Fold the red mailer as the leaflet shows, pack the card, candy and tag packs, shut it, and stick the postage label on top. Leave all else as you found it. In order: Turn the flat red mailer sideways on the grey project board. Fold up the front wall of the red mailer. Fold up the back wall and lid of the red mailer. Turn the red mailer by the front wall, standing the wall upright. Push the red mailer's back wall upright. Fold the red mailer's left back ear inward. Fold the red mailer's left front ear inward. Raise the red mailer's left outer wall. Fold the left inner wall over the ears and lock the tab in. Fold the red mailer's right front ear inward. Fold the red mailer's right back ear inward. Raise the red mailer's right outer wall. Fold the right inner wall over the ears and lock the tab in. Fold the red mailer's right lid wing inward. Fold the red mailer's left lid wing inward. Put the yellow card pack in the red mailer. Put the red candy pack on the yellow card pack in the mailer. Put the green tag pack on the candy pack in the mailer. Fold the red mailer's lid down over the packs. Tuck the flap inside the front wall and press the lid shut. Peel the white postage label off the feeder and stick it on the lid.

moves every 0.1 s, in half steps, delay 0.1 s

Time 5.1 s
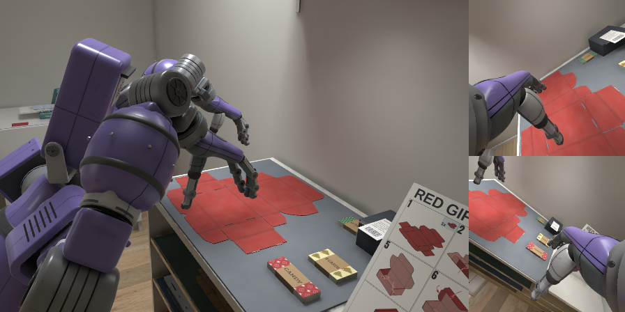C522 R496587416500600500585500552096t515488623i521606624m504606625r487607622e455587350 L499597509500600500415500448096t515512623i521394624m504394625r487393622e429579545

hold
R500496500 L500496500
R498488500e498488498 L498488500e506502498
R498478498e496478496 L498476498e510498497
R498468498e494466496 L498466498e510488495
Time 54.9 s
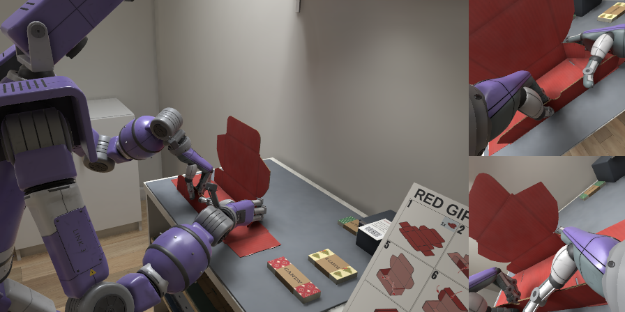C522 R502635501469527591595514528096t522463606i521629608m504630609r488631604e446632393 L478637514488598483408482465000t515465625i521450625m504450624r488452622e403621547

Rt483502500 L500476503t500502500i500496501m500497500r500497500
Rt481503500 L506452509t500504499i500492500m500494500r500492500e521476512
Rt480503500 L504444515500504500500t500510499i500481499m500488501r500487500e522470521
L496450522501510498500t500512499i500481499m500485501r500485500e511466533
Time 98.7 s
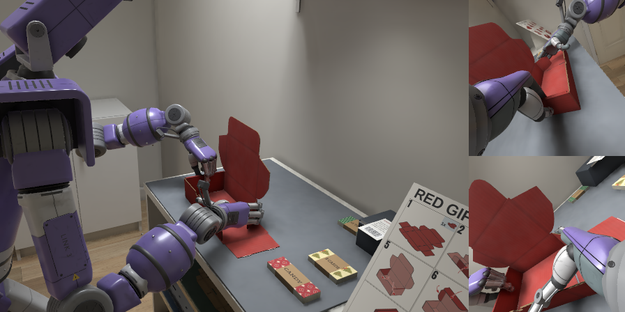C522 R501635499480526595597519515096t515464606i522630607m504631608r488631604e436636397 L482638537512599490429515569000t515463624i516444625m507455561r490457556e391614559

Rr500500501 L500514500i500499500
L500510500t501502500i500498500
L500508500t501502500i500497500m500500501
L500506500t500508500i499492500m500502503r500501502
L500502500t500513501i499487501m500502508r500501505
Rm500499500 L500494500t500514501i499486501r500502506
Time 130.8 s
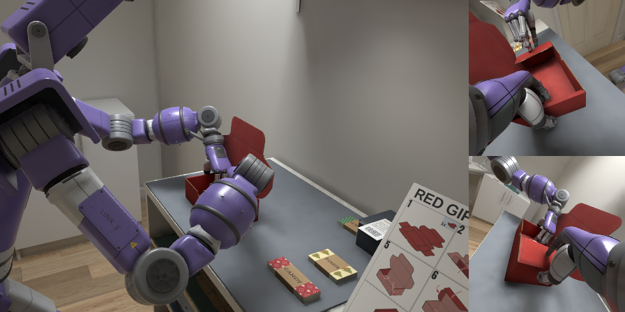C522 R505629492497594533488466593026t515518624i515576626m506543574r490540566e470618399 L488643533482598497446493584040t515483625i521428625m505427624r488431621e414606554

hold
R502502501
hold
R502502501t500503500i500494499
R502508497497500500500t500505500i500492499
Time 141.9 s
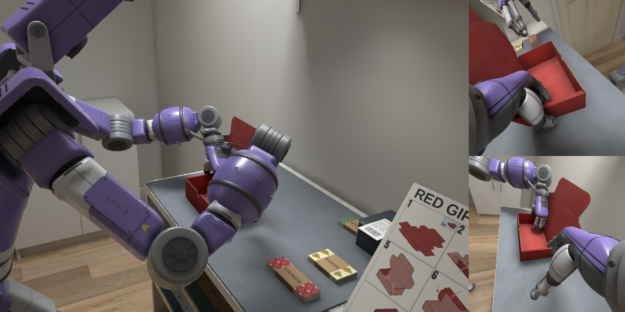C522 R509619473475597504514500599096t515488623i520601626m504598626r488589624e480606395 L488643533482598497446492584040t514482625i521428625m504427624r488432621e414606554

Rm500503500
hold
hold
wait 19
R529500469504512508500t500508502i501501500m500498500r500498500
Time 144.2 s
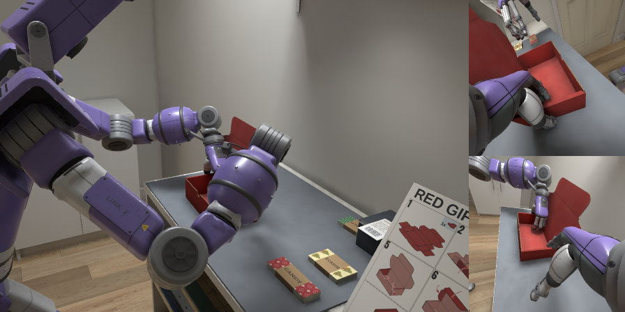C522 R509619473475597504514500599096t515487623i520601626m504606625r488607622e480606395 L488643533482598497446492584040t514482625i521428625m504427624r488432621e414606554

R559498439510522517500t500511502i501495500m500492500r500492500
R571498428512528518500i500491500m500488500r500488500
R569498441512528518500t500506500i500491499m500488500r500489500
R560498464510528520500t500504500i500498499m500495500r500495500
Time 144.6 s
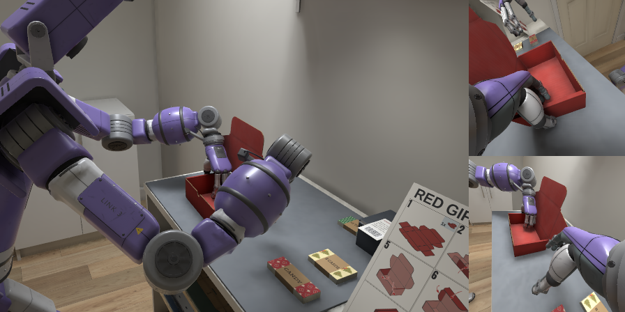C522 R518618463467594513527496596085t515497625i521595626m504598625r488599622e479605390 L488643533482598497446492584040t514482625i521428625m504427624r488432621e414606554

R553498489510528520500t500502500i500501500m501500500r500497500
R542498510510528517500t500507501i500496501m500498500
R537498524510528517500t500502500i500498500m500498500
R533498533510528517500t500505500i500497500
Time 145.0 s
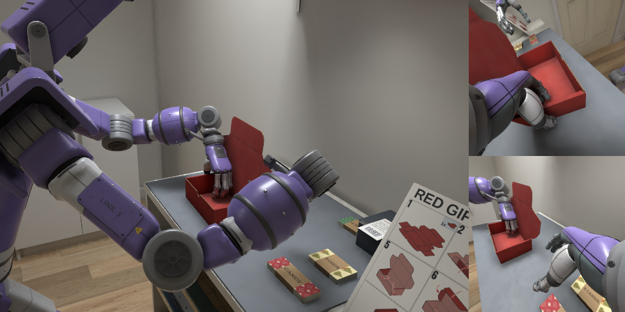C522 R530617460458586530549494587073t515503625i521590626m504592625r488592622e480604392 L488643533482598497446493584040t514482625i521428625m504427624r488432621e414606554

R531498542510528517500t500511500i500494500m500497500
R529498548510528517500t500498500i500501500m499500500
R528498550512528518500m500501500
R530498551510528520500
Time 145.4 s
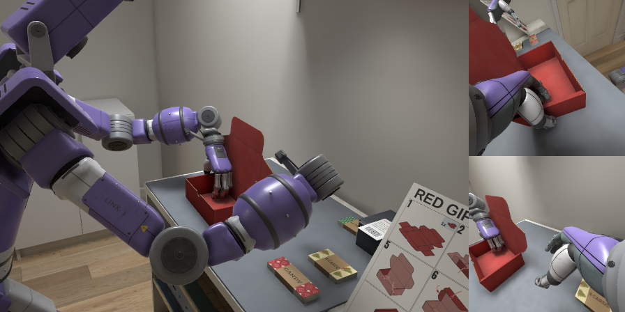C522 R536616468455578543564495576064t515510625i521587626m504590625r488592622e481605397 L488643533482598497446492584040t514482625i521428625m504427624r488432621e414606554

R530496551510528517500i500502500
R529498553510530517500
R527498551512530518500
R527500549512528518500
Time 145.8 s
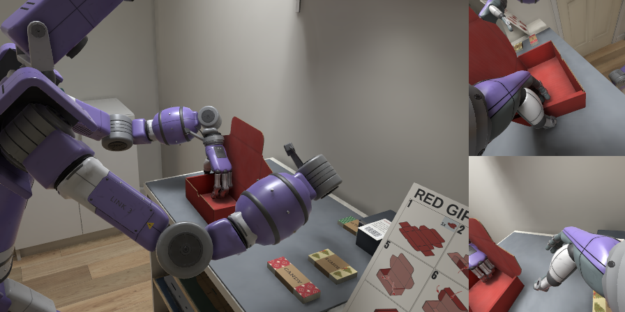C522 R542615480455568559579500561074t515503625i521591626m504592625r488592622e482607404 L488643533482598497446492584040t514482625i521428625m504427624r488432621e414606554

R519502548510526517500
R503512547506518512500
R489522546504510505500
R477530542502504501500
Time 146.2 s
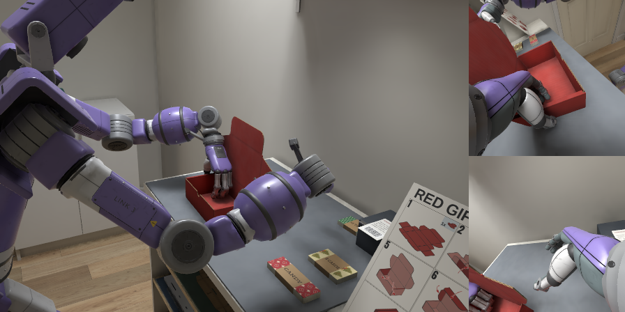C522 R545615490459558571589506546074t515503625i521591626m504592625r488592622e482609410 L488643533482598497446492584040t514482625i521428625m504427624r488432621e414606554

R470532538
R481522523
hold
hold
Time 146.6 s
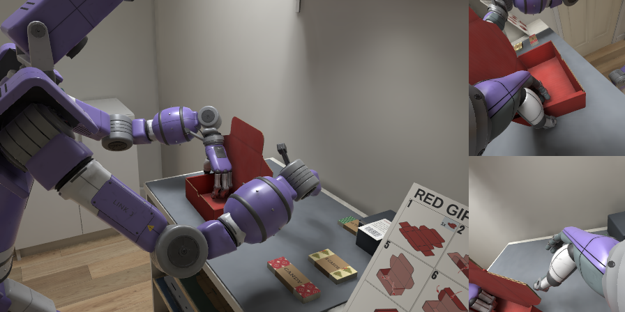C522 R540621498460557572589506544074t515503625i521591626m504592625r488592622e478613412 L488643533482598497446493584040t514482625i521428625m504427624r488432621e414606554

hold
R481498489502488497500t500504500i500496500m500494500r500495500 L496518502
R462494480504478495500t500509500i500490500m500489500r500489500 L496520502
R451494482505472494500t500510500i500489500m500488500r500488500 L495520504
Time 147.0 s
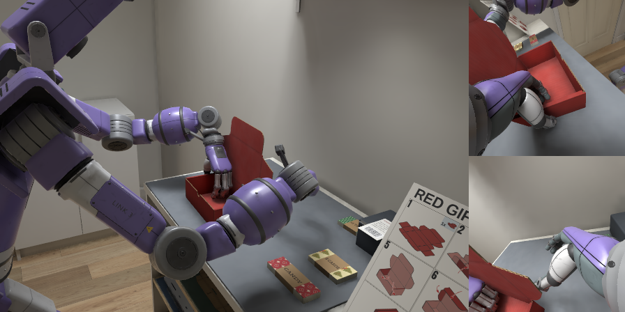C522 R538620496457557570587504549069t515505625i521589626m504588625r488589622e478614411 L488643533482598497446493584040t514482625i521428625m504427623r488432621e414606554

R450496491504470495500t500509500i500489500m500488500r500488500
R449500503502470497500t500509500i500489500m500488500r500488500
R450500511500474500500t500509500i500488500m500488500r499488500 L496520505
R454500519499484504500t500509500i500487500m500488500r500488500
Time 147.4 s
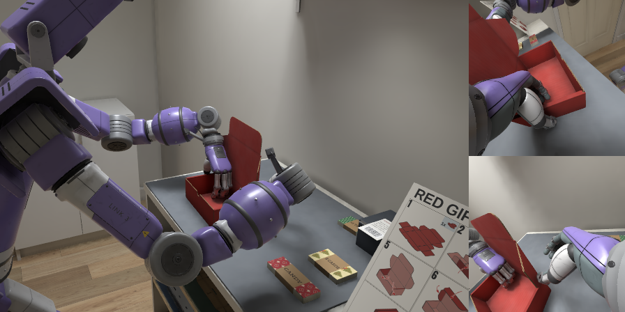C522 R525619495444557560574500568034t515522625i521572626m504570626r488571622e476615408 L488643533483598497446493584040t514482625i521428625m504427623r488432621e414606554

R460500525498492506500t500510500i500486500m500488500r500488500
R470502528497498508500t501510500i500493500m500494500r500494500
R482502524496502505500t501501500i500498499m500499500r500494500
R488502523498508503500t503513495i499490496m500497498r500496500
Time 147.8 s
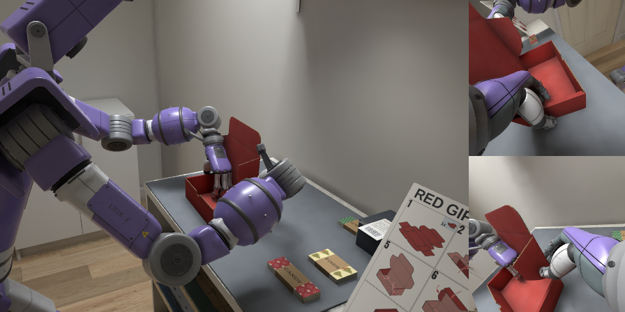C522 R519619499440556558571504570016t514530625i521562626m504560626r488560622e476616410 L488644533483598497446493584040t514483625i521428625m504427623r488432621e414606554

R490502520499514502500t504526489i499482493m500493496
R491500516499516502500t505531485i499480491m500491495
R493500513500514500500t504528486i500482492m500493497
R496500512500512500500i500481492m501494498r500498500
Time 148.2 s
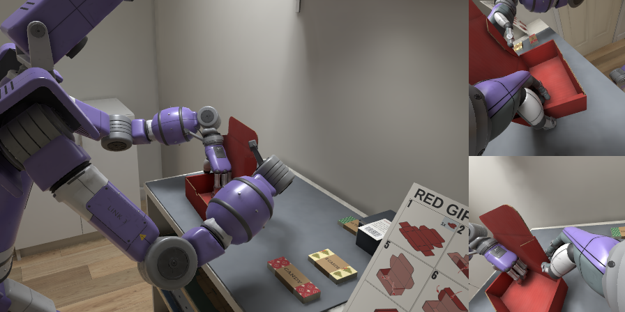C522 R517619502446556563578506562000t515541621i522555623m504554622r488557622e473619409 L488644534483598497446493584040t513484625i521428625m504430623r488433620e414606554

R495500514500512500500t503524488i498482492r500497500
R494502515500512500500t501522490i497486495
R494504515500510500500t503517493i502488496m500496499
R494504515500508500500t504514495i503490497m500496499
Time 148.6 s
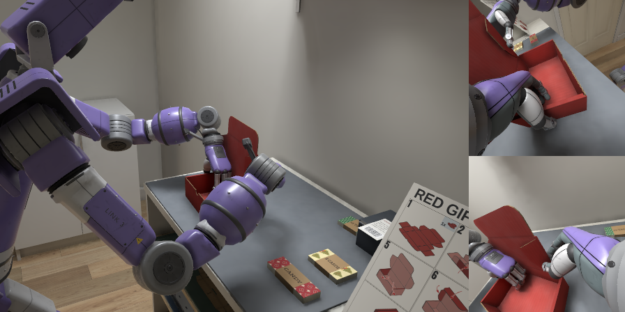C522 R517619503452557567584506555000t514541621i520555624m505554623r488554622e471620408 L487644534483598497445493583040t513485625i521429625m504432623r488434620e414606554

R494504515500510500500t502509497i500492497m500497499
R496504516500510500500t502506498i500494498m500498499r500499499
R497504518500510500500t501503499i500496499r500497498
R497504518499510502500t501501500m500499499
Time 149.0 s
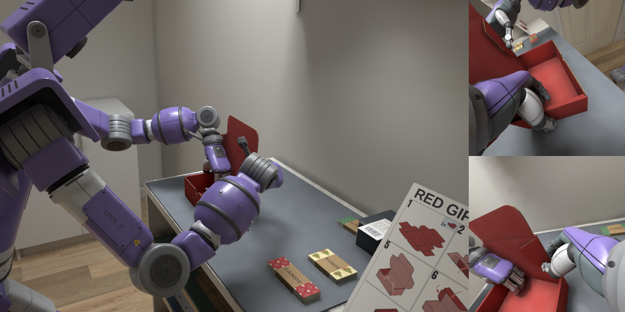C522 R517619505458557571588505548000t513539622i521554624m505554623r487554621e470621408 L487644534483598497445492583042t513487625i521429625m504432623r488434620e413606555

R498504516499508502500t502504499i500495498m500497499r500498499
R499504512i500495499r501500500
R497504508500502500500i500496499
Rt503507499
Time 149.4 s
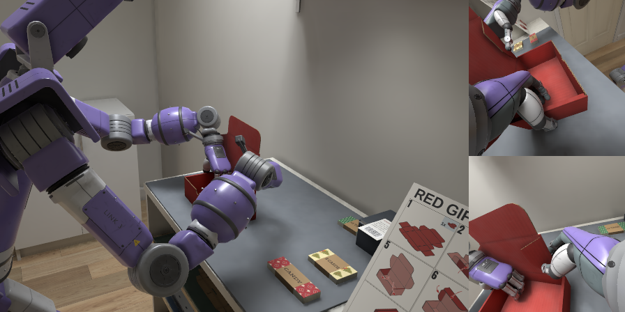C522 R518619506461557572589506544001t513538622i521554625m505554623r488554621e469622409 L487644534482598498445492583042t514487625i521429625m504432623r488434620e414606554

R497502508t503506499m500497499
Rt503505499
Rt503503499i499497499
Rt503502500i500498500m500498500
Rt503502500i500499500
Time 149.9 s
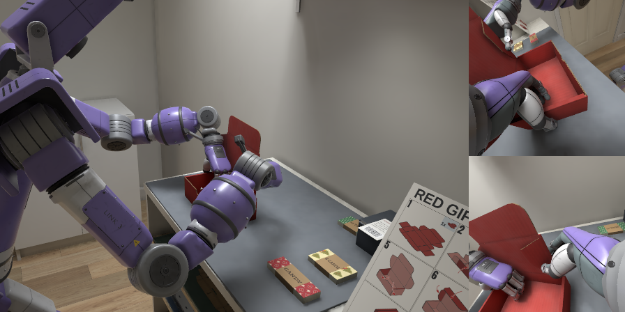C522 R518619506461558572590506544002t513537623i521554625m504554623r488554621e469622409 L487644534482598498445492583042t514488625i521429625m504432623r488434620e414606554

Rr499500500
Rt502501500
Rt501500500m500499500
Ri500499500m500500501
Rt501499500
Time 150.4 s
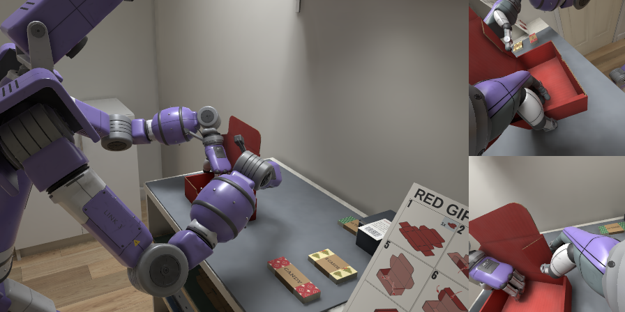C522 R517619507461557572589506544004t514536624i521554625m504555624r487555621e469622410 L487644534482598498446492583042t514487625i521429625m504432623r488434620e414606554

hold
Ri500499500
Rt500499501
hold
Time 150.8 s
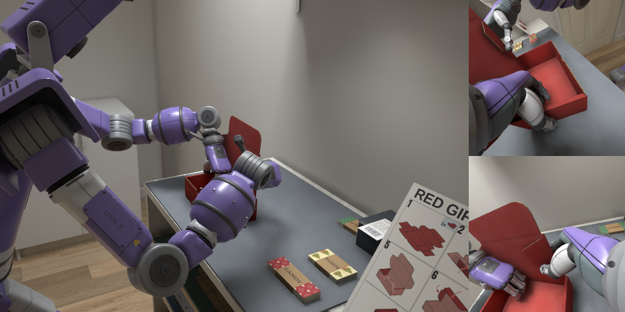C522 R517619507461557572589506544006t514534624i521555626m504555625r487555621e469622410 L488644534482598498446492584042t513487625i521429625m504431623r488434620e414606554

Ri500500499m499500500
hold
hold
Rm501500500
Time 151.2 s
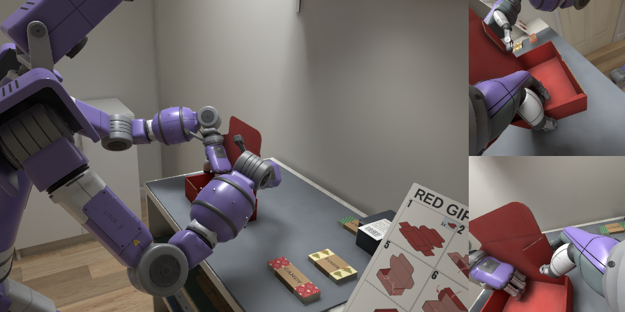C522 R517619507461557572589506544007t514533625i521555625m503555625r487555621e469622410 L488644534482598498446492584042t513487625i521428625m504431623r488433620e414606554

hold
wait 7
L502502501500500500500
hold
hold
